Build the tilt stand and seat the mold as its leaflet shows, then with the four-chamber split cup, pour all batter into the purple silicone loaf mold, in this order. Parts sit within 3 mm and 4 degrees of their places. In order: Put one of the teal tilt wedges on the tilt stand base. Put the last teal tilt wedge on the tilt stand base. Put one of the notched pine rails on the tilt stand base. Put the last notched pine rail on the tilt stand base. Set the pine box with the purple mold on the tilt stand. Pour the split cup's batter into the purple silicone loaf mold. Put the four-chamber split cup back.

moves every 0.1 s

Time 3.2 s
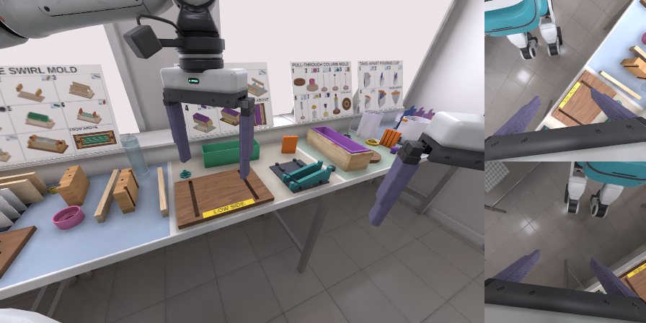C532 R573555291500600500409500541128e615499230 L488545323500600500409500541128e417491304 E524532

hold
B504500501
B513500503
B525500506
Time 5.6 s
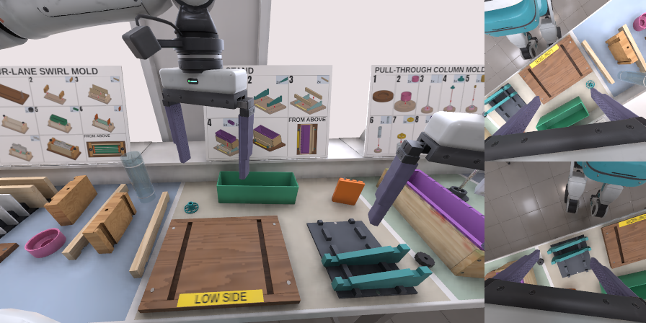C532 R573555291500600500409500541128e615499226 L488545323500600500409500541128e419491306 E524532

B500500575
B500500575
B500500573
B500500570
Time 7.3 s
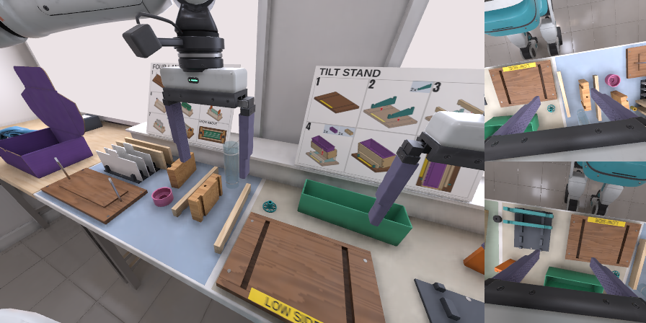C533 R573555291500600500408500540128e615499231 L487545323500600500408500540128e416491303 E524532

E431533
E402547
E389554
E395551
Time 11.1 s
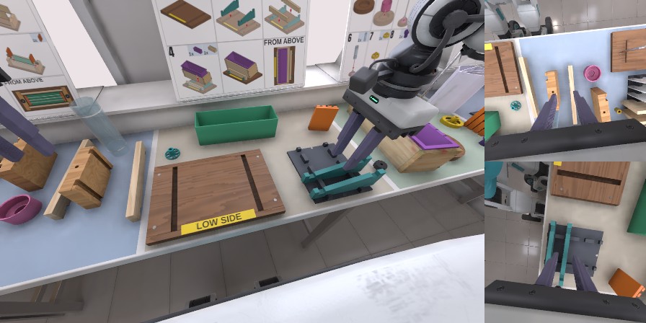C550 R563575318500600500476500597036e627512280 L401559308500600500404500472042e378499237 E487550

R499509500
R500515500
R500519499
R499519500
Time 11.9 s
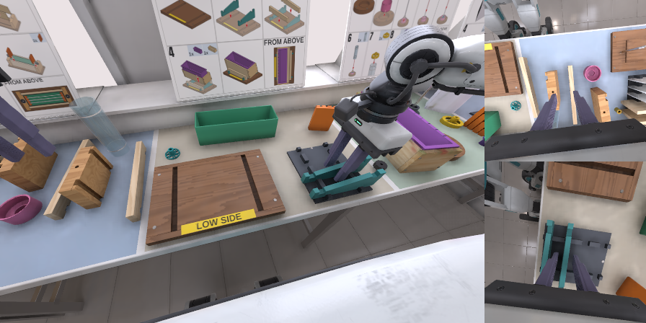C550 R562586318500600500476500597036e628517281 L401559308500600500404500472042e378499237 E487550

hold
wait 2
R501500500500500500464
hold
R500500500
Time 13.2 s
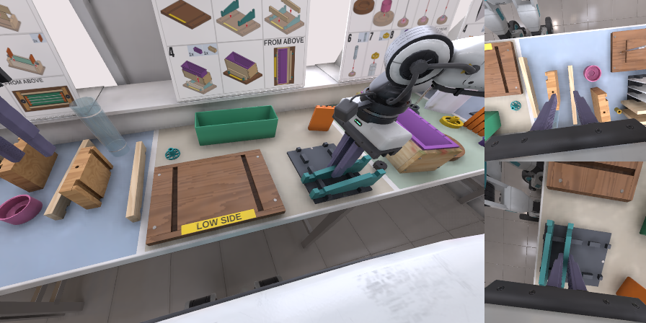C550 R562586318500600500476500597011e628517281 L401559308500600500404500472042e378499237 E487550

R500495500
R500488500
R500478500
R500469500
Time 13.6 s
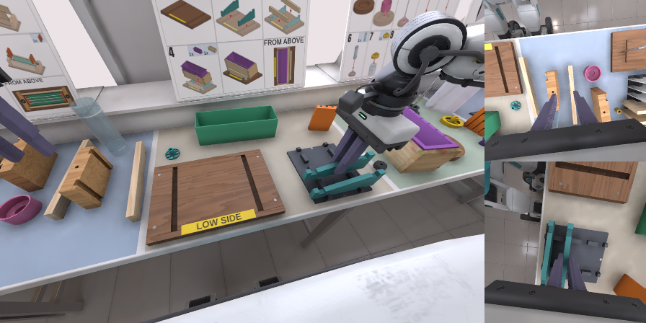C550 R562581318500600500476500597011e628516281 L401559308500600500404500472042e378499237 E487550

R498461500
R496458499500499500500e492481502
R488465498500495499500
R478474496499490499500 L500500500
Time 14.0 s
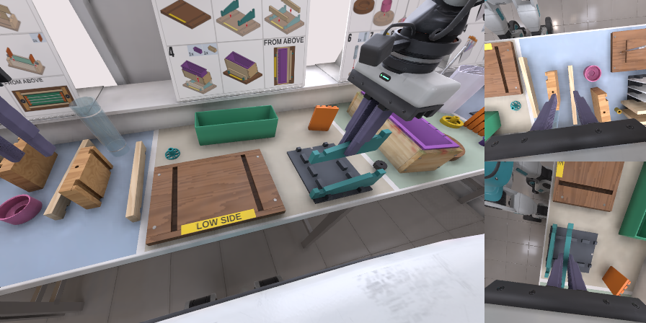C550 R560564318500600501473499596011e625509282 L401559308500600500404500472042e378499237 E487550

R466484495499485500500
R456493493500480501500
R451498492500478501500e467478523
R449500492500477501500e462478523
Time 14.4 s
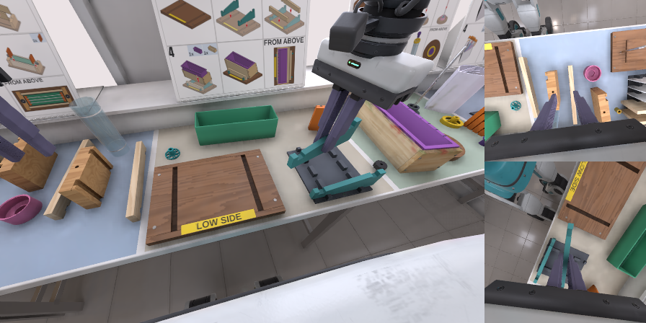C550 R542560314501600500447501585011e612499291 L401559309500600500404500472042e378499237 E487550

R448500492500477501500e459482523
R448501492500477501500e457487522
R447500493500477501500e455490520
R447500492500477501500e453492518
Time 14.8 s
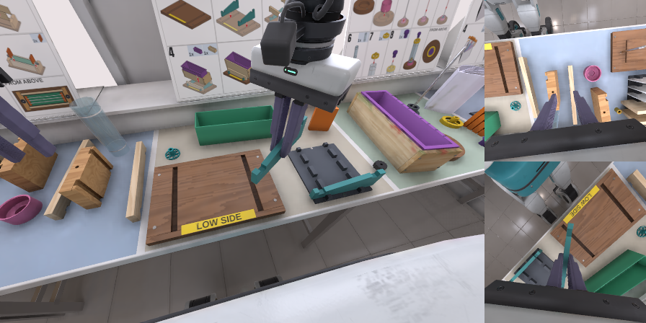C550 R522560311501600500424501565011e593492301 L401559308500600500404500472042e378500237 E487550

R448500492500477501500e453495515
R448500492500476501500e452497512
R448500492500476501500
R448500492500477501500
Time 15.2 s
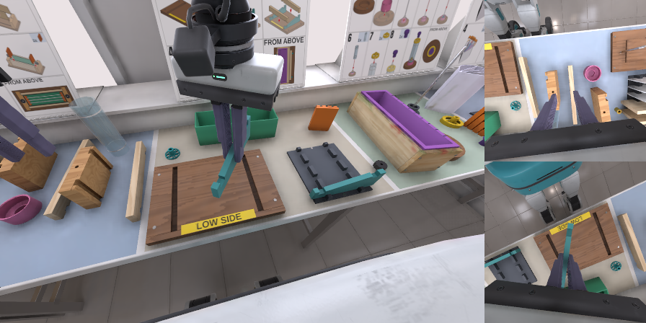C550 R498560308501600500406501533011e570490307 L401559308500600500404500472042e378499237 E487550

R448500493501477501500
R449500493501477501500e451504500
R451502493500478501500e454506497
R456505494500480501500e458508495
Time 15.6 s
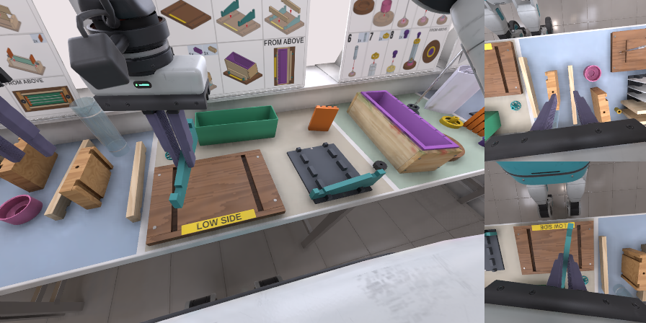C550 R473560304501600500400501494011e548493307 L401559309500600500404500472042e378499237 E487550

R466511496501485501500
R477517497501490501500
R488524499500495501500
R496528501500498501500
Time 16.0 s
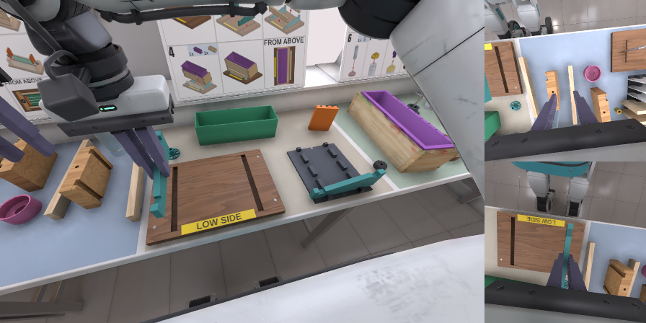C550 R462567302501600500403500477011e537498307 L401559309500600500404500472042e378499237 E487550

R499529501
R500527500
R501522500
R501516500
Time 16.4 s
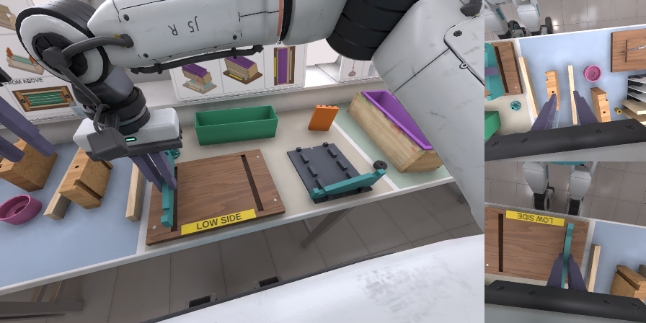C550 R462579302500600500403500477011e536503309 L401559309500600500404500472042e378499237 E487550

R500510500
R500505500
hold
hold
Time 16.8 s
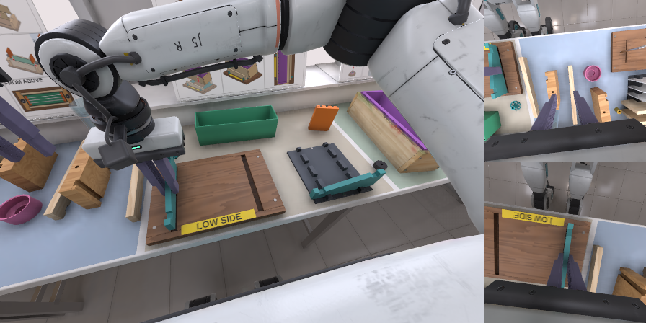C550 R462582302500600500403500477011e536505309 L401559309500600500404500472042e378499237 E487550

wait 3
R500500501
R500502501
R501503501
R501503500
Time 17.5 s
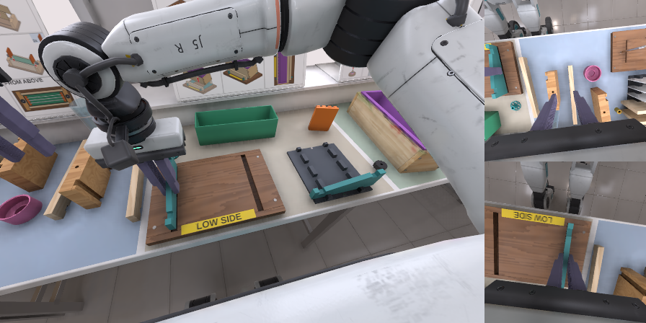C550 R462583302500600500403500477011e536505310 L401559308500600500404500472042e378499237 E487550

R500504500
R500504500
R500504500
R500505500
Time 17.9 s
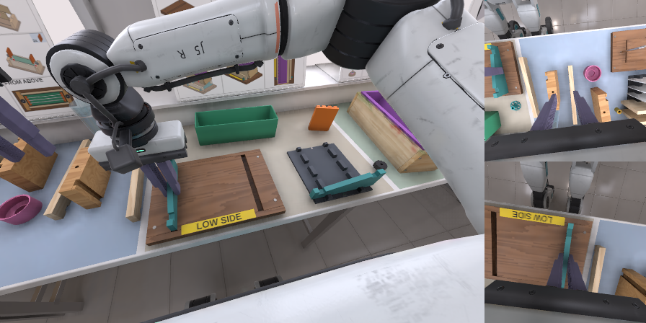C550 R462584302500600500403500477011e536506310 L401559309500600500404500472042e378499237 E487550

R500505500
R500505500
R500505500
R500505500
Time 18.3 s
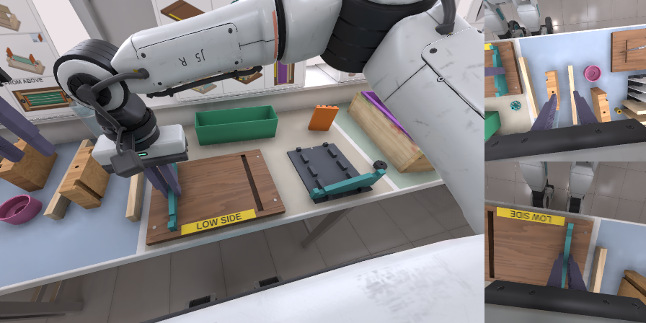C550 R462586302500600500403500477011e536507310 L401559309500600500404500472042e378499237 E487550

R500504500
R500506500
R500507500
hold
R500500500
hold
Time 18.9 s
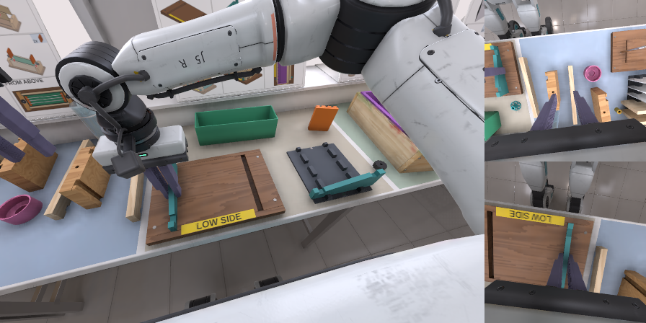C550 R462587302500600500403500477011e536507310 L401559309500600500404500472042e378500237 E487550

hold
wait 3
R500500500500500500525
hold
hold
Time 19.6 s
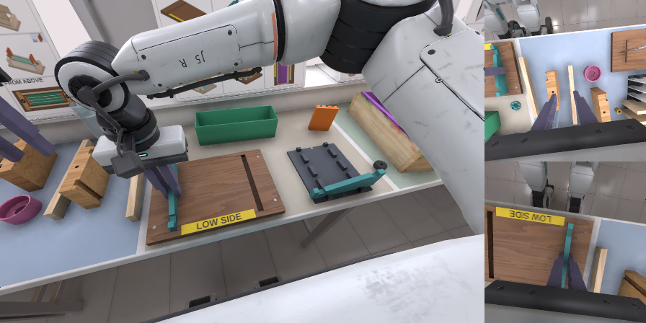C550 R462587302500600500403500477011e536507310 L401559309500600500404500472042e378499237 E487550

hold
hold
hold
hold
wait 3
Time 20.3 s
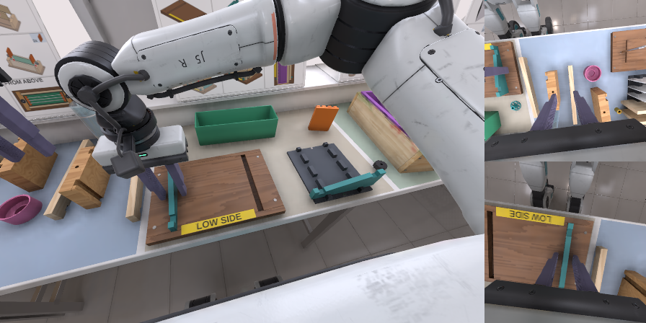C550 R462587302500600500403500477036e536507310 L401559309500600500404500472042e378499237 E487550

R500495500
R500488500
R500477500
R501468500
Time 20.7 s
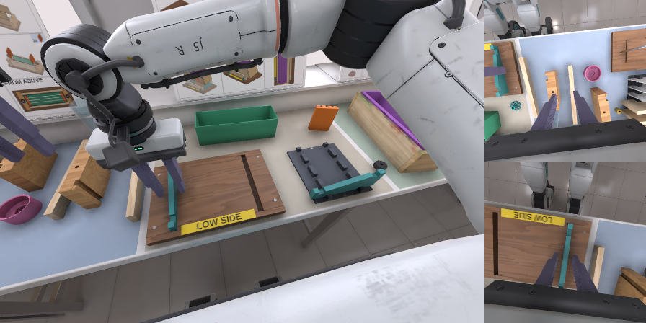C550 R462583302500600500403500477036e536505310 L401559309500600500404500472042e378499237 E487550

R504463500500502500500
R509463500500504500500
R520471501500508499500
R532481501500513499500
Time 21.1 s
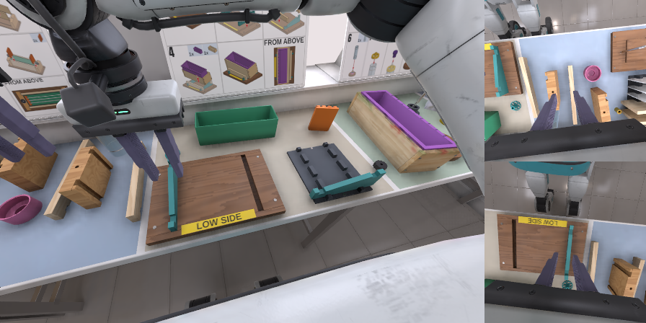C550 R467566303500600500401500484036e542498308 L401559309500600500404500472042e378499237 E487550

R542490502500519500500e542486502
R550497503500522500500e549488501
R553500502499523500500e552492499
R554501502499523499500e552494496
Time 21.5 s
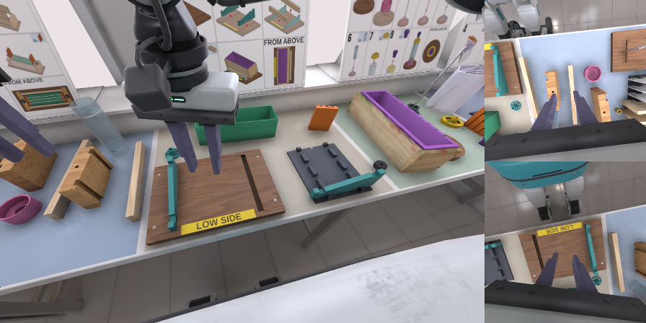C550 R485564303499600501401499511036e563493309 L401559309500600500404500472042e378500237 E487550

R554500502499523499500
R554500502499524499500
R554500503500524499500
R554501503500523499500e550504482
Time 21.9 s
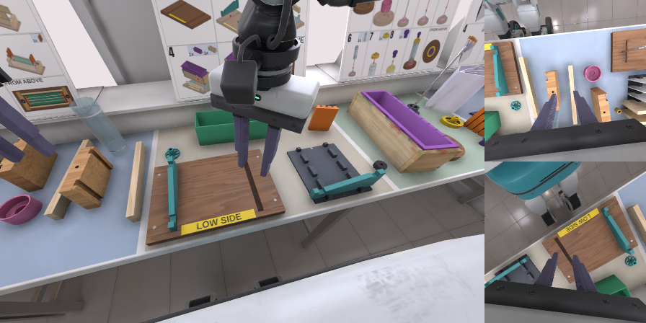C550 R508564304499600500411499545036e587493304 L401559308500600500404500472042e378500237 E487550

R553500503499523499500e550507479
R553500503499523499500e548512477
R554500503500523499500e547516474
R554500503500524499500e545520471
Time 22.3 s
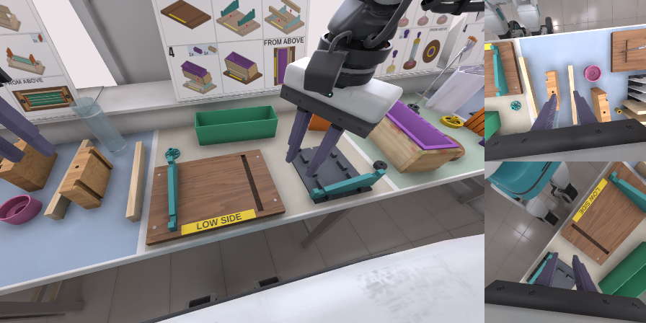C550 R535564305499600500435499576036e610498293 L401559308500600500404500472042e378500237 E487550

R554500503500524499500e541524470
R553501503499523498500e537527470
R548505503499520498500e530528473
R539509502500517499500e522527477
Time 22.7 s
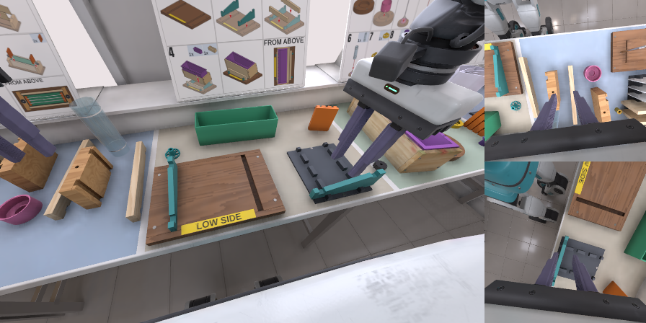C550 R557565306499600500465500594036e627511280 L401559308500600500404500472042e378500237 E487550

R527515502500512499500
R516519502500506499500
R507519501
R502516500500501499500
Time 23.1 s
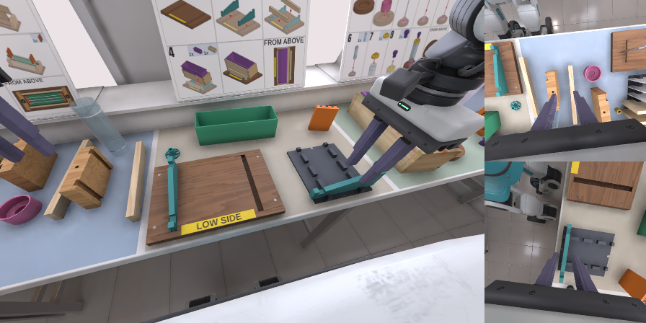C550 R565572307499600500476500597036e632519274 L401559308500600500404500472042e378500237 E487550

R500510500
R500505501
hold
R500500500
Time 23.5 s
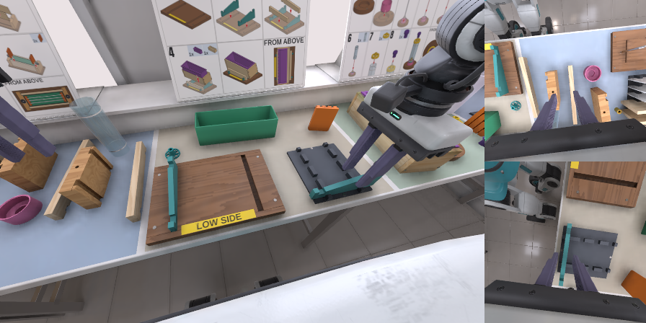C550 R565575307500600500477500597036e632520274 L401559309500600500404500472042e378499237 E487550

hold
hold
R500504500
R500508500
R500514499
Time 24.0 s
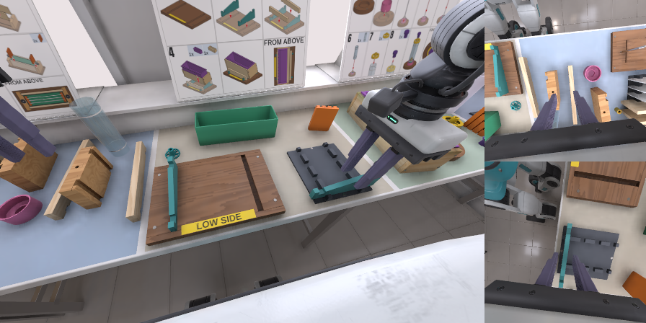C550 R565577307500600500477500597036e632520274 L401559309500600500404500472042e378499237 E487550

R499519499
R499519500501500500500
R500517500
R500511500
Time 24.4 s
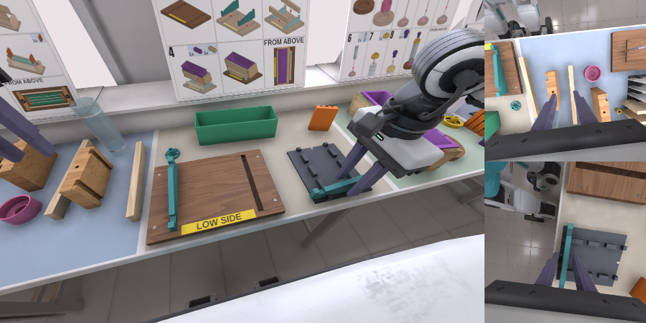C550 R565585307500600500477500597036e632523274 L401559309500600500404500472042e378499237 E487550

R500505500
R500502500
hold
hold
R500500500500500500464
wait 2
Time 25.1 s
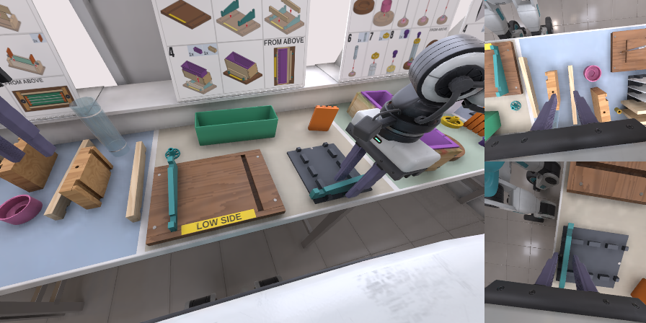C550 R565586307500600500477500597036e633523274 L401559309500600500404500472042e378499237 E487550

hold
hold
hold
hold
hold
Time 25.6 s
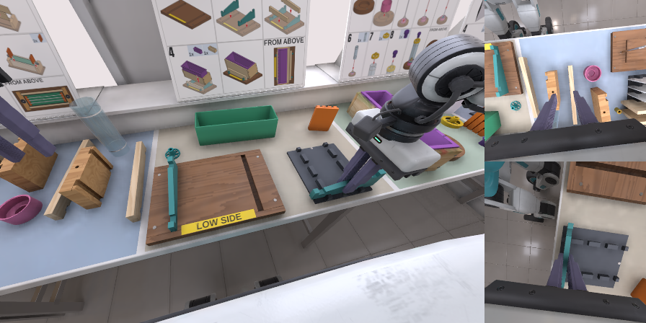C550 R565586307500600500477500597012e633523274 L401559309500600500404500472042e378499237 E487550

R500495500
R500488500
R500476500
R500466500
